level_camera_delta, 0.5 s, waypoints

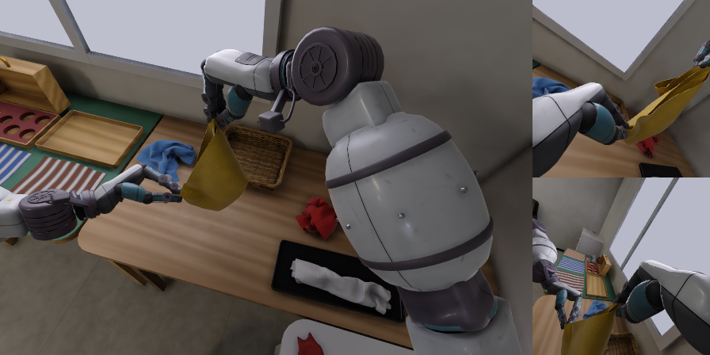R -68 335 376, -31 94 17, -70 -35 63, 0, tips 19 49 154, 30 63 155, 5 59 154. L -188 568 341, 94 33 -11, -12 0 -99, 0, tips 20 -50 154, 31 -64 155, 6 -61 153. Base. Camera 777, 6 81 58, 100 -7 0

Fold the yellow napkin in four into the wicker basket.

R506504498498504504500t504516495i499488495m501497498 L491494502502500504500t503483494i498513495m500502499 B500500500
